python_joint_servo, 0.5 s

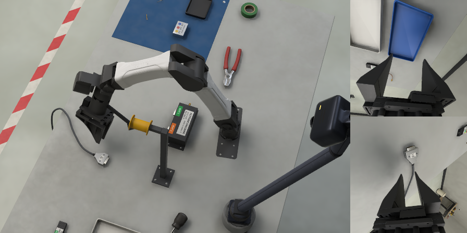R joints 4 28 92 42 63 26, 470 -174 54, 26 47 -84, 23 82 53, 30. L joints 1 23 78 78 89 -4, 396 296 111, 1 -2 -100, 8 100 -1, 75. Camera 146 638 1742, 5 -48 -87, -99 -16 3
right.servo_j([0.076, 0.481, 1.598, 0.732, 1.104, 0.460])
right.gripper.move(0.030)
left.servo_j([0.013, 0.408, 1.368, 1.355, 1.555, -0.067])
left.gripper.move(0.075)

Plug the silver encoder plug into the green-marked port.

right.servo_j([0.092, 0.494, 1.655, 0.594, 1.064, 0.546])
